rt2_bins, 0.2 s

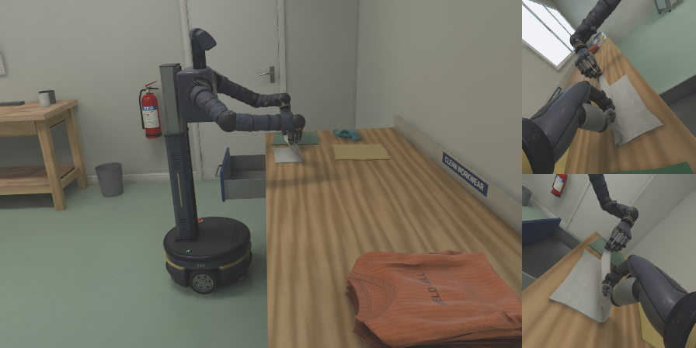R 522 -257 902, -3 37 -93, -6 93 37, 0, tips 16 42 122, 21 57 126, 4 57 125, -13 51 122, -28 53 109. L 490 -33 897, 2 -30 -95, -6 95 -30, 2, tips 17 -43 122, 21 -59 125, 4 -60 126, -13 -54 121, -27 -56 109. Base. Camera 479 -2319 1490, -5 94 -34, 100 4 -4

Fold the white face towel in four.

0 141 128 133 128 128 128 255 128 128 128 128 128 128 128 128 128 128 128 128 128 128 128 142 129 134 127 128 128 255 128 128 128 128 128 128 128 128 128 128 128 128 128 128 128 128 128 128
